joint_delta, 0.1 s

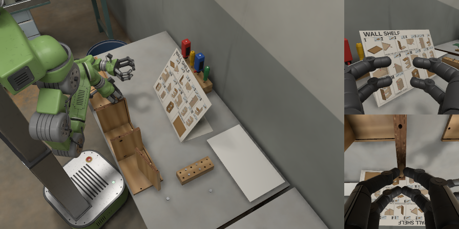R joints -34 -61 58 117 22 -122 0, 323 -140 249, 39 -15 -91, 35 94 -1, 3, tips 18 -9 147, 18 10 147, -18 6 146, -18 -7 146. L joints -6 -27 55 42 122 -66 -6, 518 -50 220, 50 -86 0, -86 -50 0, 31, tips 18 23 131, 18 -23 130, -18 -23 131, -18 22 130. Torso joints 811. Base. Camera -176 -936 1389, 43 38 -82, 66 -75 0

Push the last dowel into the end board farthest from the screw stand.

R501501499499500502498497t500503499i500495498m500497498r500503499 L500500500500500500500499t500500501i500500500m500500500r500500500 B500500500
